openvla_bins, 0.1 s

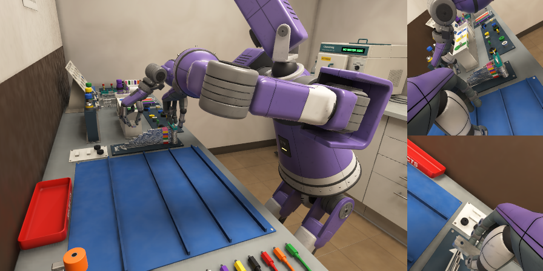R -290 -53 1054, -5 93 37, -91 11 -40, 13, tips 15 33 124, 23 62 125, 6 61 125, -10 42 56. L -92 -47 882, -3 93 37, 61 31 -73, 31, tips 15 -24 125, 24 -70 126, 7 -70 126, -10 -41 66. Base. Camera 462, 3 -93 -37

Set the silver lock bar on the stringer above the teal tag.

144 122 133 128 128 128 1 128 128 128 128 128 128 128 128 128 128 128 128 128 128 128 128 128 128 84 128 128 128 128 128 128 128 128 128 128 128 128 128 128 128
